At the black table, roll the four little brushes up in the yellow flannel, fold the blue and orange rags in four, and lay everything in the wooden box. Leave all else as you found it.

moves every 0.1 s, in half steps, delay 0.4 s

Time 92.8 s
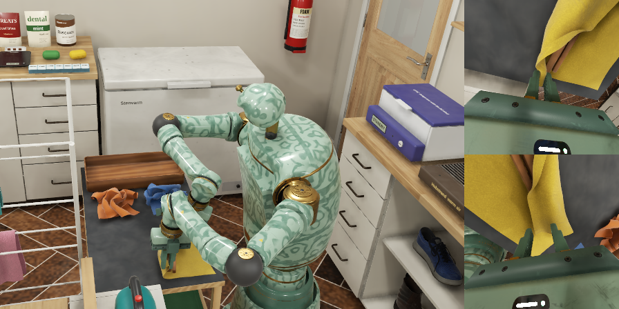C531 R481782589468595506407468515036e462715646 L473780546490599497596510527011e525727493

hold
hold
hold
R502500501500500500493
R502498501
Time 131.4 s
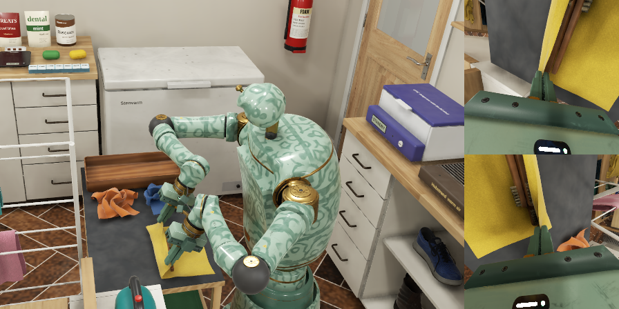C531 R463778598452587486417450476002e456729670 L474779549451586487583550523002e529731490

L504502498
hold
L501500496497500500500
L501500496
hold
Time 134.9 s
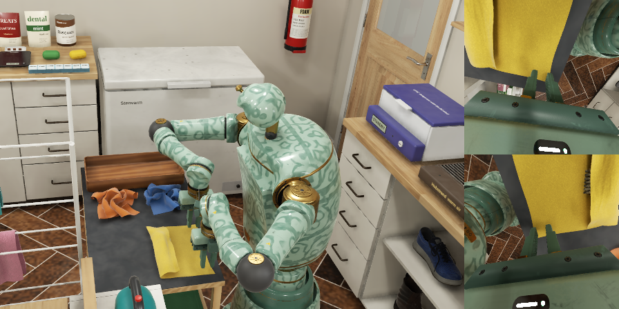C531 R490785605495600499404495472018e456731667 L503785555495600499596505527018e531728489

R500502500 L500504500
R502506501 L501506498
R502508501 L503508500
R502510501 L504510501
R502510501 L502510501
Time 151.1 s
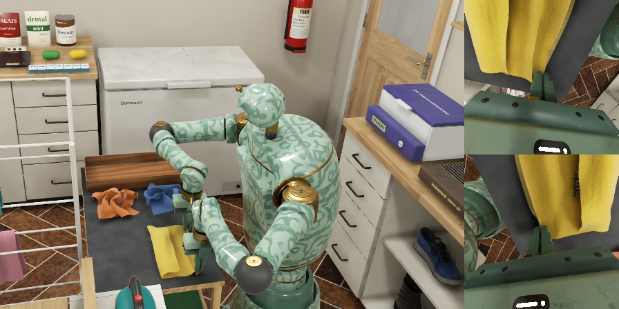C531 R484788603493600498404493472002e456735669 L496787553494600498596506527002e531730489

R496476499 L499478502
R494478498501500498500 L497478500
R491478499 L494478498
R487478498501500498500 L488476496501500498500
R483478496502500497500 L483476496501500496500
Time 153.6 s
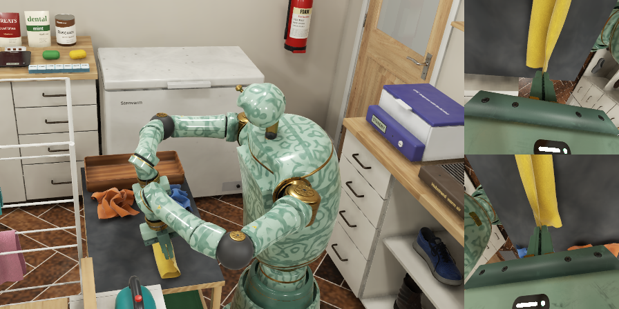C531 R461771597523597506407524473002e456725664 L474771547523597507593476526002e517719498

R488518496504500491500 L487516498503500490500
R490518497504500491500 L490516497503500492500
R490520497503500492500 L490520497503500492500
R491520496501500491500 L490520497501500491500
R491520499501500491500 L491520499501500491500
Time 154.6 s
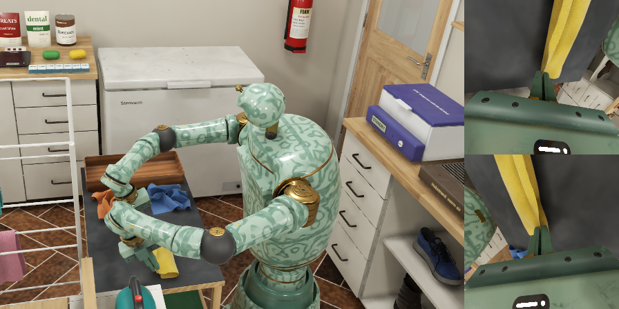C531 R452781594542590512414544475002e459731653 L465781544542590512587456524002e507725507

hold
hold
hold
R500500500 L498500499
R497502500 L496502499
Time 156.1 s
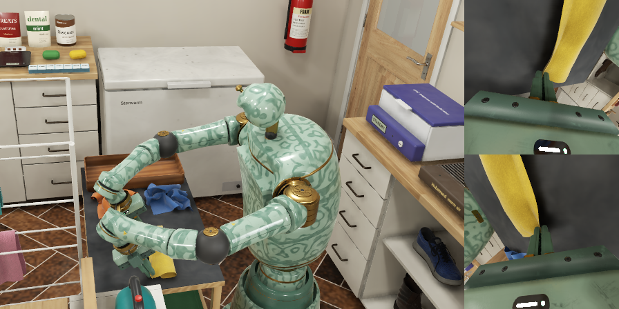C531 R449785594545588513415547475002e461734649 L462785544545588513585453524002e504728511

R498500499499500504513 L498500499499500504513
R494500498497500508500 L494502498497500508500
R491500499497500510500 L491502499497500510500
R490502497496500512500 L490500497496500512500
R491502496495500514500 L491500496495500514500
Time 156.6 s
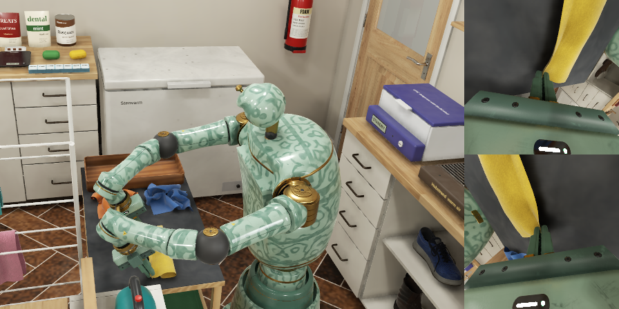C531 R449785593545588513415547475003e461734648 L462785544545588513585453524002e504728511

R491500496495500514500 L488500496497500515500
R488498496495500514500 L488500496497500515500
R485496497497500515500 L488498496497500515500
R485494494496500517500 L485496494496500517500
R485492494496500517500 L485494494496500517500e509508491
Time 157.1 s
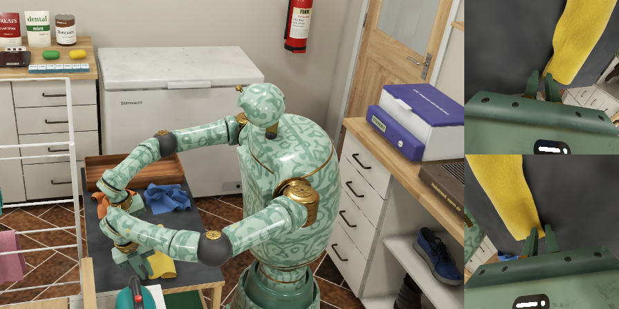C531 R446786592534594510410535474015e460734651 L459786542534594510590465525015e506729509

R488492496494500515500 L489492495495500514500
R492490494495500514500 L492490494496500512500
R500486493497500510500 L499488494496500512500
R507480490499500509500 L505488493497500510500
R512474486499500509500 L509484491500500510500
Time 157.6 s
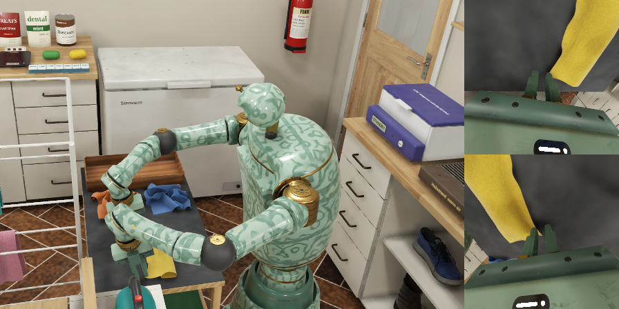C531 R442785591520598506406521473015e459734654 L455785541520598506594479526015e508730506

R517468483497500508500 L510478490501500508500
R521466478497500508500e501486491 L514476488500500507500
R525468476498500506500 L516474487500500507500
R525474476499500504500 L518474486503498507500
R523482477499500504500 L518472486503498507500
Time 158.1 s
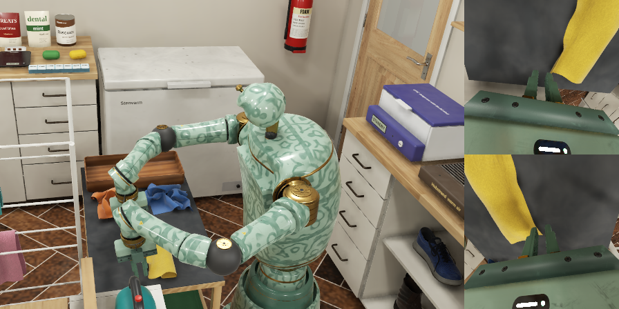C531 R443779588511599503405512473015e459730654 L456781539511599504596488527015e513728502

R526492477497500505500 L516470484503500507500
R531498478497500505500 L517470483503500507500
R536500477499500504500 L519474484504500505500
R539500473499500504500 L518476486502500504500
R540502475499500504500 L515476489502500504500
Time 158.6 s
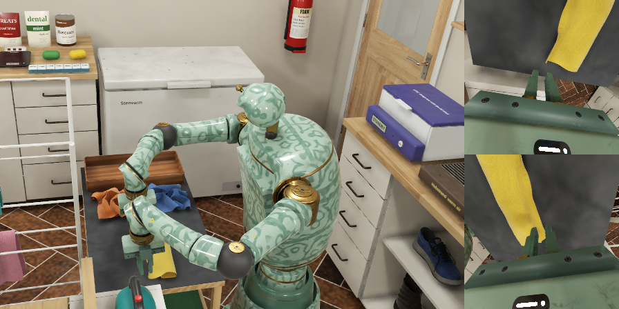C531 R449774582507600502404507473015e459727651 L459775535505600505596494527015e518726497

R541502477498500503500 L514478490502500504500
R539502479498500503500 L511482491502500504500
R536502481 L507488493
R529502484499500502500 L505494496
R521500488499500502500
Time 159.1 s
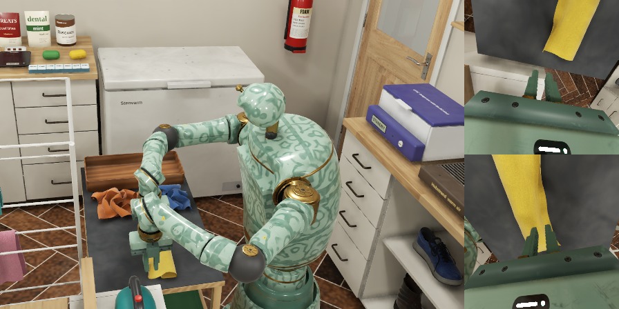C531 R459774575502600501404503473015e461726647 L464768531499600508596498527015e525724492

R512500494 L502498501
hold
hold
R502498501
hold
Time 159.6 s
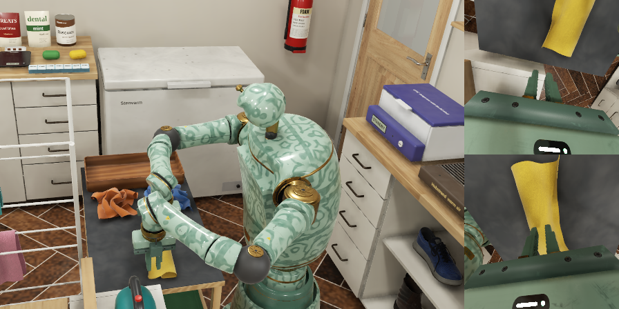C531 R466775571500600500404500473015e463726642 L465766530498600509596499527015e528723490

hold
L502498501
hold
L502498501
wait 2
R500502500500500500540
R502504501500500500540
R502506501500500500540
R502508501500500500536
R502508501
R503508500
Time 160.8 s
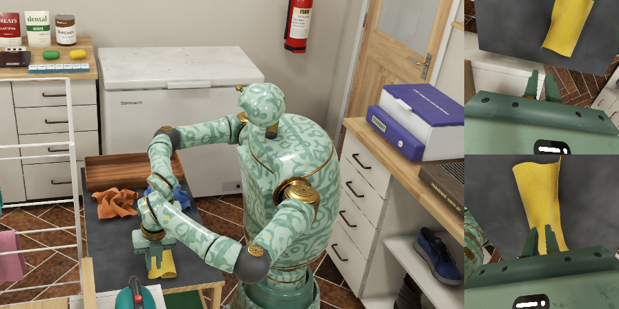C531 R466775571500600500404500473015e463726642 L465766530498600509596499527015e528723490

R502512501
R502514501
R500518500
R501520498
R502522501
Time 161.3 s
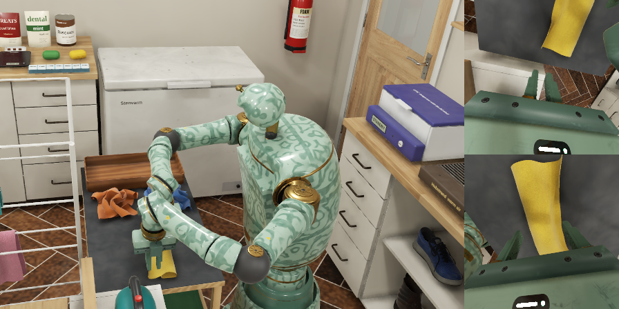C531 R466777571501600500404501473080e463727642 L465766530498600509596499527015e528723490

R502522501
R502520501
R502518501
R502516501
R502512501
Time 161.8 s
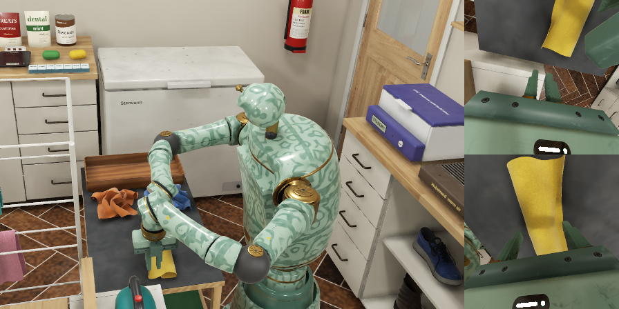C531 R466783571501600500404501473080e463731642 L465766530498600509596499527015e528723490

hold
R500500500
hold
hold
R502498501499500502495
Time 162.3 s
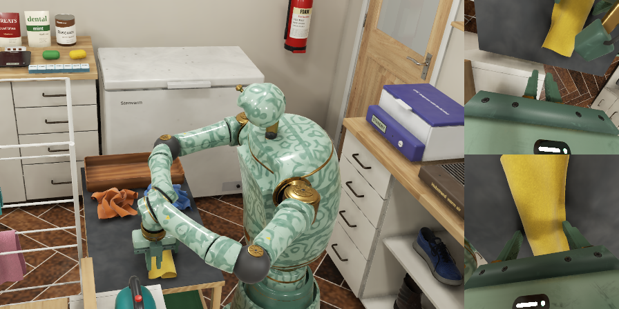C531 R466788571501600500404501473080e463734643 L465766530498600509596499527015e528723490

hold
R502500501500500500495
hold
R501498498500500500495
hold
R502498501500500500495
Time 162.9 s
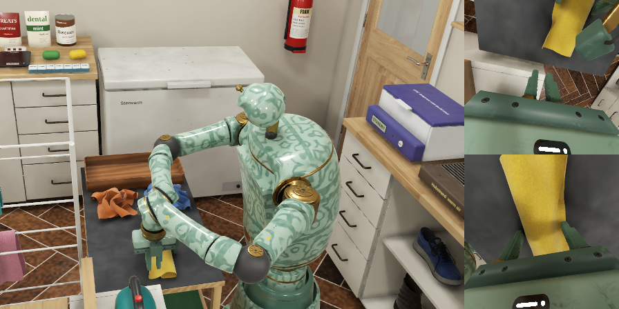C531 R466788571500600500404500473070e463734643 L465766530498600509596499527015e528723490

hold
R502500501500500500495
hold
R500498500500500500495
hold
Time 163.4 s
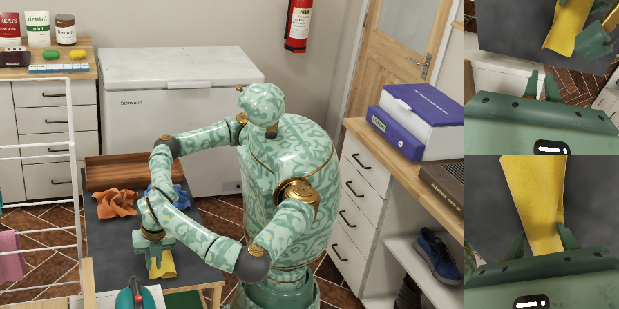C531 R466788571500600500404500473060e463734643 L465766530498600509596499527015e528723490

R502498501500500500495
R502500501
R500500500500500500495
hold
R502500501500500500495
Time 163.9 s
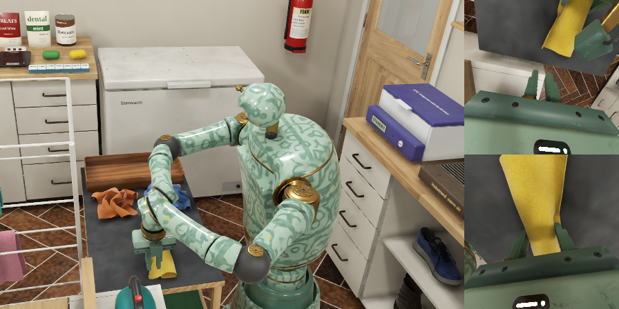C531 R466788571500600500404500473050e463734643 L465766530498600509596499527015e528723490

hold
R502498501500500500495
hold
R502500501500500500495
hold
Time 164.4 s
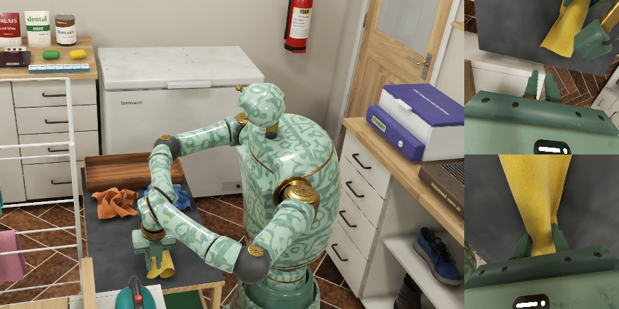C531 R466788571500600500404500473038e463734643 L465766530498600509596499527015e528723490

R503500500500500500495
hold
hold
R502500501
R502500501500500500495
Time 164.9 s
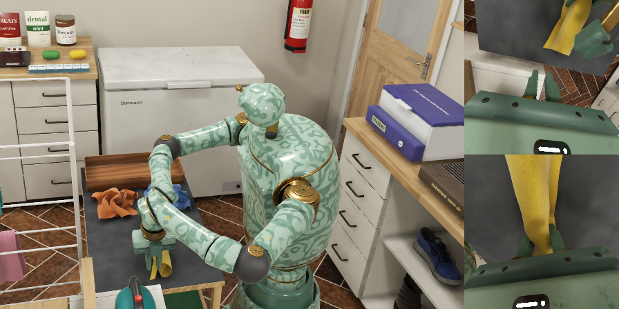C531 R466788571500600500404500473029e463734643 L465766530498600509596499527015e528723490

hold
R503500502
hold
hold
hold
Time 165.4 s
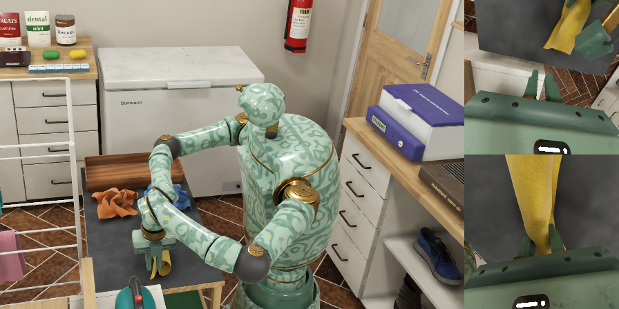C531 R466788571500600500404500473027e463734643 L465766530498600509596499527015e528723490

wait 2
R503496500
R503492500
R502488501500500500505
R500488500500500500505
R497486500500500500505
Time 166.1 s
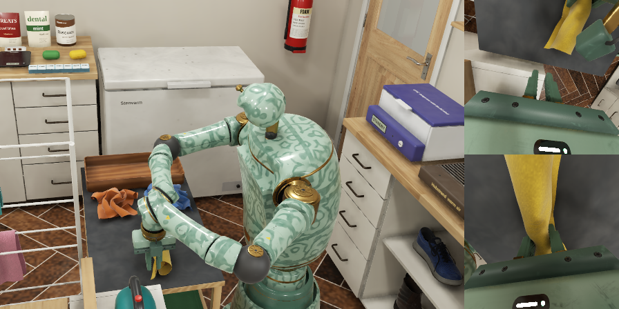C531 R467787571500600500404500473027e463734643 L465766530498600509596499527015e528723490

R497482500500500500505
R496480499
R494480498500500500505
R494480498
R494482498
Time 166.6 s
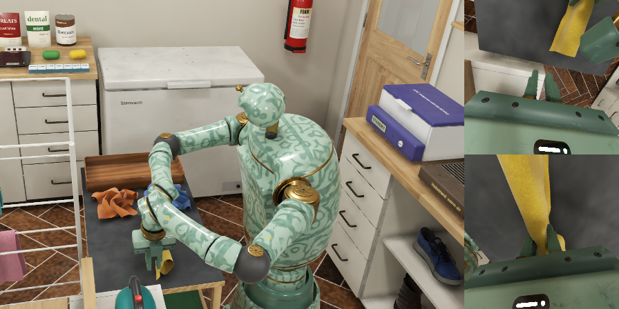C531 R466784571500600500404500473019e463732643 L465766530498600509596499527015e528723490

R496484499
R496488499
R497492500
hold
hold
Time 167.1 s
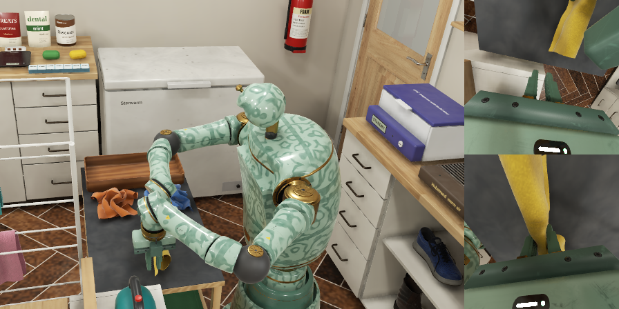C531 R465780570500600500404500473018e463729642 L465766530498600509596499527015e528723490

hold
hold
hold
hold
hold
R497502500501500498500
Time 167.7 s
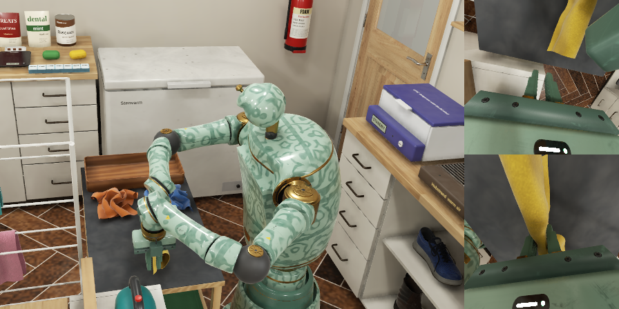C531 R464778570500600500404500473018e463728642 L465766530498600509596499527015e528723490

R494506501502500497500
R492508501501500496500
R490510500502500494500
R487510501502500494500
R487510501502500494500
R487510501502500494500
R487512501502500494500
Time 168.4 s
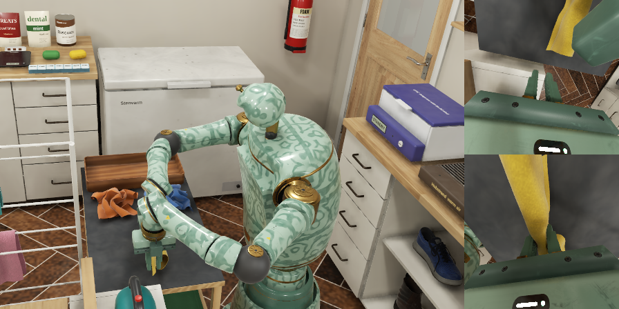C531 R463780570503600501404503473018e463729642 L465766530498600509596499527015e528723490

R487512501502500494500
R487510501502500494500
R487508501502500494500
R487506501503500492500
R486504500503500492500
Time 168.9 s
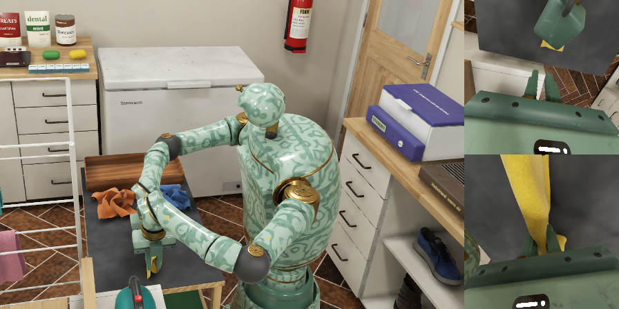C531 R459783570509600503404510473018e464732640 L465766530498600509596499527015e528723490

R486504500503500492500
R486504500501500491500
R486504500501500491500
R484504501503500492500
R484504501502500494500
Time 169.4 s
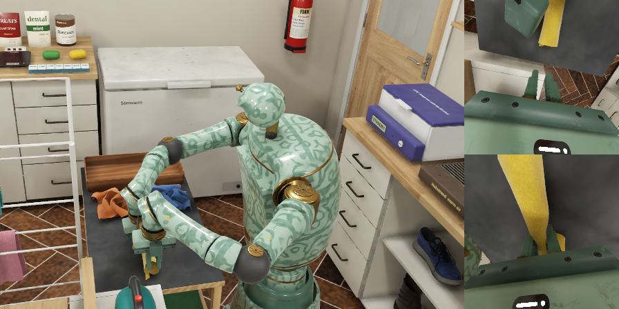C531 R455785570516599505405517473018e466733637 L465766530498600509596499527015e528723490

R486502500501500496500
R490502500502500497500
R493502500
hold
R497502500499500502500
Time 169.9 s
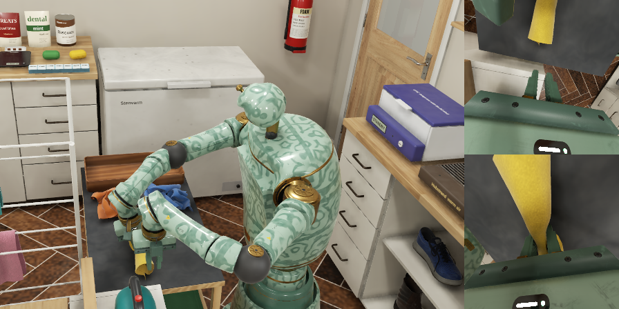C531 R452786570525597507407526473018e470733631 L465766530498600509596499527015e528723490

hold
hold
hold
hold
hold
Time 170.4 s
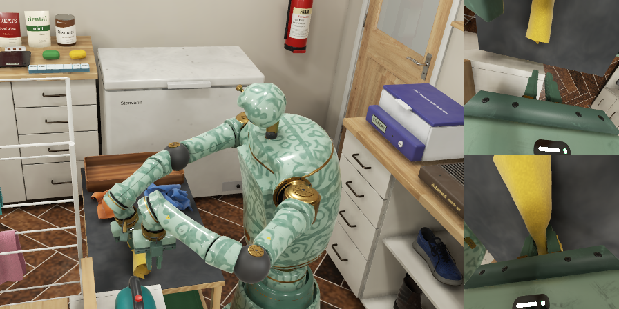C531 R451786570527596508408528474018e472733628 L465766530498600509596499527015e528723490

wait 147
R497502500499500502540
R496500499499500504540
R496498499498500506533
R494498498497500508500
R494496498497500508500
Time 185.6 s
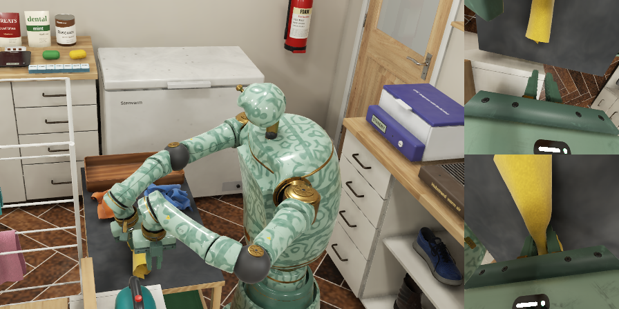C531 R451786570527596508408528474018e472733628 L465766530498600509596499527015e528723490

R496494499497500508500
R496490499497500508500
R496490499499500509500
R497488498499500509500
R498486499496500509500
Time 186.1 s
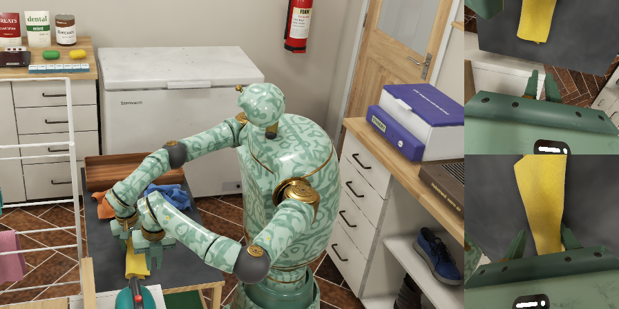C531 R449785570521598506406522473062e470733631 L465766530498600509596499527015e528723490

R500480500496500509500
R500476503499500509500
R502468504499500509500
R502464504497500508500
R502462504497500508500
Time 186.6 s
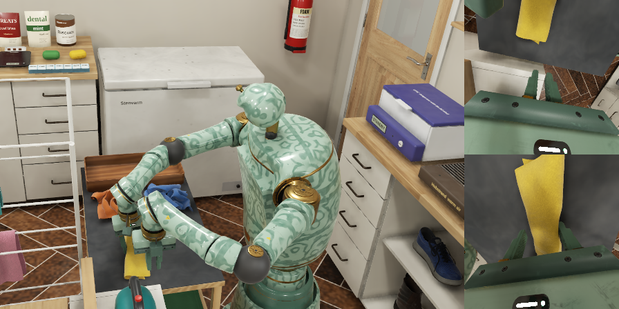C531 R448783569513599504405514473062e468731634 L465766530498600509596499527015e528723490

R501462506497500508500
R501462506497500508500
R504464505498500506500
R502470504499500504500
R503478502499500504500
